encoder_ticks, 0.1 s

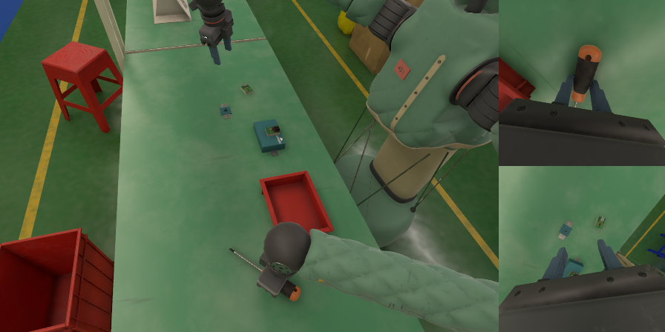R joints 114 48 -102 105 -70 105 -75, 711 -254 222, -18 -15 -97, -73 -64 24, 57. L joints 98 61 -103 101 93 -83 166, 778 402 20, 0 0 -100, 82 58 0, 32. Torso joints 451. Camera 918 559 718, -22 -57 -79, -94 33 2
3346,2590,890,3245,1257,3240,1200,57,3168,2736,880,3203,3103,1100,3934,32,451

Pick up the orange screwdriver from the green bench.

3346,2590,890,3245,1257,3240,1200,57,3168,2734,879,3202,3101,1095,3936,22,451
